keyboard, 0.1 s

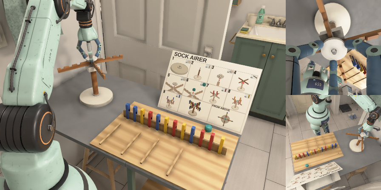R -256 472 1062, 3 100 -1, 96 -3 -27, 49, tips 0 -31 146, 29 17 146, -29 16 146. Base. Camera 1540, 0 55 83, 100 0 0

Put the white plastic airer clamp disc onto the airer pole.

> f1 x14
